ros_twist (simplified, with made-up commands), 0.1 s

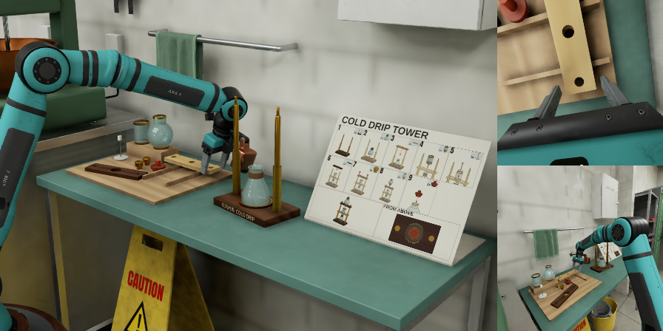R 800 -40 823, -8 33 -94, 98 22 0, 74. Camera -262 -1679 1466, 56 77 -31, 81 -59 0

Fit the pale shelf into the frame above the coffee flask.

twist: {linear: {x: 0.005, y: 0.007, z: -0.002}, angular: {x: 0.00, y: 0.00, z: 0.00}}
gripper: {position: 0.034}
